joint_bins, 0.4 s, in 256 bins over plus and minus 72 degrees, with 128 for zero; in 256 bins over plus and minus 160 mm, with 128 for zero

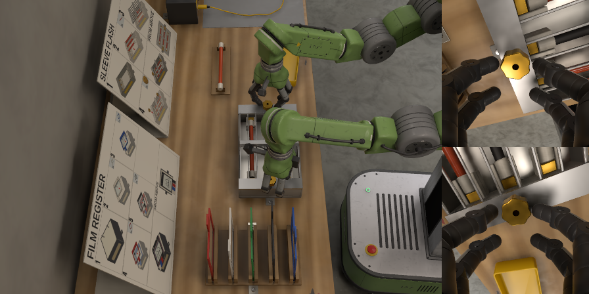R joints -20 18 35 64 112 157 147, 548 -24 78, 0 0 -100, 97 -25 0, 34, tips 19 -25 147, 18 25 147, -18 24 147, -18 -24 147. L joints 6 -14 89 30 132 132 -160, 515 246 77, 0 0 -100, -26 -96 0, 33, tips 18 25 147, 18 -25 147, -18 -24 146, -18 24 146. Torso joints 735. Base. Camera 540 963 1349, 9 -54 -84, -99 -9 -4

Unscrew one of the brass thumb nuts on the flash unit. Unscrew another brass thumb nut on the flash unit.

128 129 128 127 129 127 125 19 128 134 128 128 120 128 128 122 128 128 134 128 128 127 127 130 129 128 133 45 128 124 127 128 132 127 128 134 128 128 122 128 128 128 128 128
